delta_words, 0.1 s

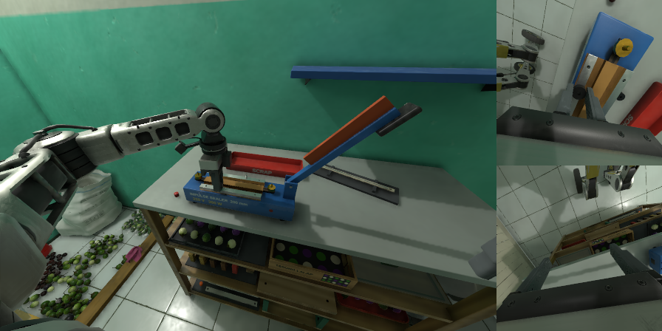R 338 209 74, 0 100 0, -93 0 38, 110. L -92 335 393, 0 100 0, 12 0 99, 23. Base. Camera 429, 0 56 83, 100 0 0

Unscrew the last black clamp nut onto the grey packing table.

R right 0 tipaway 0 L right 1 ccw 29 close 23 B500500500
